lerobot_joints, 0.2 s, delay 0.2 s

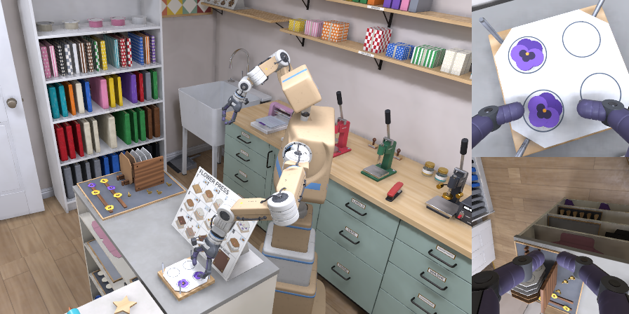R joints 147 22 -116 114 -70 21 37, 419 -205 1192, 42 -8 -90, -68 63 -37, 12, tips 0 -14 146, 0 14 146. L joints 95 92 -115 110 -53 -28 -133, 334 585 908, 38 26 -89, 58 -82 1, 48, tips 0 33 131, 0 -32 131. Torso joints 548. Base. Camera 7 1692 2031, 16 -87 -48, -98 -21 5
{"right_j1.pos": 147.2, "right_j2.pos": 21.7, "right_j3.pos": -116.3, "right_j4.pos": 113.5, "right_j5.pos": -70.4, "right_j6.pos": 21.3, "right_j7.pos": 37.2, "right_grip.pos": 9, "right_thumb_x.pos": 0.0, "right_thumb_y.pos": -14.3, "right_thumb_z.pos": 145.8, "right_index_x.pos": 0.0, "right_index_y.pos": 14.1, "right_index_z.pos": 146.4, "left_j1.pos": 95.5, "left_j2.pos": 92.1, "left_j3.pos": -114.6, "left_j4.pos": 110.4, "left_j5.pos": -52.7, "left_j6.pos": -27.7, "left_j7.pos": -133.3, "left_grip.pos": 38, "left_thumb_x.pos": 0.0, "left_thumb_y.pos": 32.9, "left_thumb_z.pos": 130.6, "left_index_x.pos": 0.0, "left_index_y.pos": -32.2, "left_index_z.pos": 131.2, "t1.pos": 548.4, "forward.pos": 0.0, "left.pos": 0.0, "turn_left.pos": 0.0}

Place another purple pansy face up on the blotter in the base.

{"right_j1.pos": 147.1, "right_j2.pos": 21.8, "right_j3.pos": -116.3, "right_j4.pos": 113.7, "right_j5.pos": -70.4, "right_j6.pos": 21.1, "right_j7.pos": 37.3, "right_grip.pos": 9, "right_thumb_x.pos": 0.0, "right_thumb_y.pos": -13.8, "right_thumb_z.pos": 145.8, "right_index_x.pos": 0.0, "right_index_y.pos": 14.5, "right_index_z.pos": 146.4, "left_j1.pos": 105.1, "left_j2.pos": 72.0, "left_j3.pos": -110.2, "left_j4.pos": 103.2, "left_j5.pos": -76.5, "left_j6.pos": -19.6, "left_j7.pos": -103.2, "left_grip.pos": 39, "left_thumb_x.pos": 0.0, "left_thumb_y.pos": 33.3, "left_thumb_z.pos": 131.4, "left_index_x.pos": 0.0, "left_index_y.pos": -31.9, "left_index_z.pos": 131.2, "t1.pos": 549.7, "forward.pos": -0.2, "left.pos": 0.1, "turn_left.pos": 0.0}
